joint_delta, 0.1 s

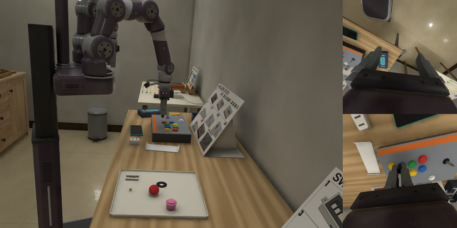R joints -15 19 55 85 -2 21 36, 392 -105 995, 0 -1 -100, 34 94 -1, 13. L joints 46 6 5 138 0 31 -46, 235 372 1169, 0 0 -100, 0 100 0, 94. Torso joints 877. Base. Camera -138 -1321 1380, 41 87 -28, 91 -41 7

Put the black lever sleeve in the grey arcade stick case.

R447571451419515556538487 L500501500499501501499500 B500500500
